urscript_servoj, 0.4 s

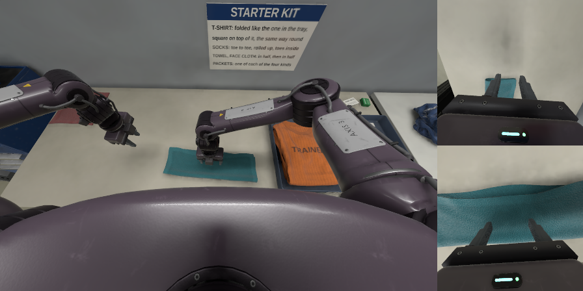R joints 77 4 -113 89 -66 -12 0, 367 38 47, -1 0 -100, -9 -100 0, 80. L joints 112 74 -127 114 -69 -5 32, 418 354 181, 9 1 -100, 99 -10 9, 40. Torso joints 843. Base. Head 0 63. Camera 119 3 714, 45 0 -89, 0 -100 0
servoj([1.3481, 0.0634, -1.9753, 1.5450, -1.1434, -0.2098, -0.0036]) # right
rq_move(70) # right
servoj([1.9505, 1.2947, -2.2140, 1.9968, -1.2053, -0.0859, 0.5655]) # left
rq_move(162) # left
set_torso([0.843])
set_base([0.000, 0.000, 0.0000])
set_head([-0.0010, 1.0998])

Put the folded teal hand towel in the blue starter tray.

servoj([1.3093, 0.0426, -2.0062, 1.4913, -1.1028, -0.2323, -0.0411]) # right
rq_move(73) # right
set_base([0.000, 0.000, -0.0001])
set_head([0.0007, 1.0994])
